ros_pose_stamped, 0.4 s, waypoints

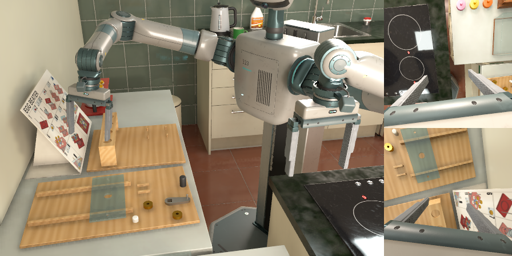R 698 -229 150, 13 -3 -99, 66 -75 11, 121. L 413 475 263, 0 0 -100, 91 -42 0, 128. Base. Camera 1085 889 743, -53 -72 -46, -80 60 -1
right_pose: {position: {x: 0.6982, y: -0.2285, z: 0.1504}, orientation: {x: 0.933, y: 0.354, z: 0.058, w: 0.037}}
right_gripper: {position: 0.1205}
left_pose: {position: {x: 0.4135, y: 0.4751, z: 0.2630}, orientation: {x: -0.842, y: -0.539, z: 0.000, w: 0.000}}
left_gripper: {position: 0.1280}
base: {forward: 0.0000, left: 0.0000, turn_left: 0.000}

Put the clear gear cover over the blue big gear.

right_pose: {position: {x: 0.7324, y: -0.0658, z: 0.0812}, orientation: {x: 0.865, y: 0.502, z: 0.009, w: 0.011}}
left_pose: {position: {x: 0.4134, y: 0.4750, z: 0.2631}, orientation: {x: -0.842, y: -0.539, z: 0.000, w: 0.000}}
base: {forward: 0.0000, left: -0.0003, turn_left: 0.000}
